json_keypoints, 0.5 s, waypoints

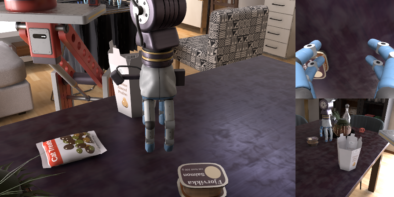R 608 481 99, 1 1 -100, -97 -24 -1, 88, tips 19 -52 147, 18 52 147, -18 52 147, -18 -52 147. Base. Camera 1183 566 451, -89 -16 -43, -18 98 0
{"arm": {"points": [606.8, 480.0, 218.8, 660.7, 493.7, 99.6, 556.0, 467.8, 98.1], "thumb": [18.5, -52.1, 146.5], "index": [18.4, 51.8, 146.6], "middle": [-18.4, 51.9, 146.9], "ring": [-18.4, -51.5, 146.8]}, "base": [0.0, 0.0, 0.000]}

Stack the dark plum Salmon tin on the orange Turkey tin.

{"arm": {"points": [601.1, 474.1, 218.4, 654.6, 487.1, 98.7, 549.2, 460.9, 98.0], "thumb": [18.5, -52.2, 146.5], "index": [18.4, 52.5, 146.5], "middle": [-18.4, 52.2, 146.8], "ring": [-18.4, -51.5, 146.7]}, "base": [-0.1, 0.0, 0.000]}
